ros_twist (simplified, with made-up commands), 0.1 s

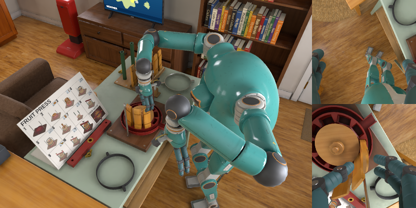R 409 -51 195, -1 8 -100, -34 94 8, 32, tips 0 -25 146, 12 24 147, -12 24 147. L 359 359 368, 1 -1 -100, 34 -94 1, 126, tips 0 75 145, 12 -74 147, -12 -74 147. Base. Camera 490 851 1129, -10 -69 -71, -99 14 0

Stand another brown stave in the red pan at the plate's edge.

right_twist: {linear: {x: 0.014, y: -0.193, z: 0.051}, angular: {x: -0.01, y: -0.01, z: 0.29}}
right_gripper: {position: 0.033}
right_thumb: {thumb_x: 0.000, thumb_y: 0.000, thumb_z: 0.000}
right_index: {index_x: 0.000, index_y: 0.000, index_z: 0.000}
right_middle: {middle_x: 0.000, middle_y: 0.000, middle_z: 0.000}
left_twist: {linear: {x: 0.000, y: 0.000, z: 0.000}, angular: {x: 0.00, y: 0.00, z: 0.00}}
left_gripper: {position: 0.126}
left_thumb: {thumb_x: 0.000, thumb_y: 0.000, thumb_z: 0.000}
left_index: {index_x: 0.000, index_y: 0.000, index_z: 0.000}
left_middle: {middle_x: 0.000, middle_y: 0.000, middle_z: 0.000}
cmd_vel: {linear: {x: 0.000, y: 0.000}, angular: {z: 0.00}}
